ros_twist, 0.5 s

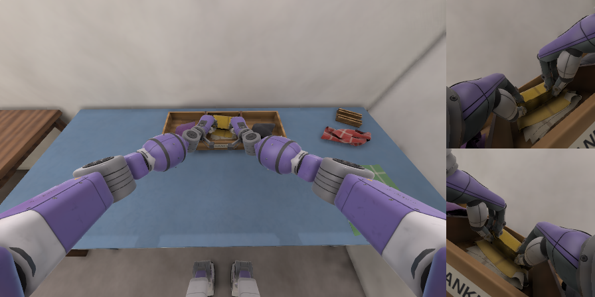R 649 -41 44, 49 22 -84, 84 14 53, 0, tips 15 40 126, 20 52 126, 3 49 126, -13 47 121. L 659 44 44, 48 -26 -84, -82 20 -53, 0, tips 16 -42 123, 21 -55 125, 4 -54 124, -12 -51 122. Base. Head 0 54. Camera 122 0 600, 59 0 -81, 0 -100 0

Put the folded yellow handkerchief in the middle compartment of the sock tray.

right_twist: {linear: {x: -0.012, y: -0.001, z: -0.008}, angular: {x: 0.00, y: 0.09, z: -0.01}}
right_gripper: {position: 0.000}
right_thumb: {thumb_x: -0.005, thumb_y: -0.050, thumb_z: 0.017}
right_index: {index_x: 0.003, index_y: 0.036, index_z: 0.011}
right_middle: {middle_x: -0.001, middle_y: 0.026, middle_z: 0.006}
right_ring: {ring_x: 0.000, ring_y: 0.014, ring_z: 0.000}
left_twist: {linear: {x: -0.013, y: 0.001, z: -0.009}, angular: {x: 0.01, y: 0.10, z: -0.01}}
left_gripper: {position: 0.010}
left_thumb: {thumb_x: -0.006, thumb_y: 0.046, thumb_z: 0.015}
left_index: {index_x: 0.002, index_y: -0.031, index_z: 0.008}
left_middle: {middle_x: 0.000, middle_y: -0.015, middle_z: 0.004}
left_ring: {ring_x: 0.000, ring_y: -0.017, ring_z: 0.000}
cmd_vel: {linear: {x: 0.000, y: 0.000}, angular: {z: 0.000}}
head: {pan: 0.00, tilt: 0.00}
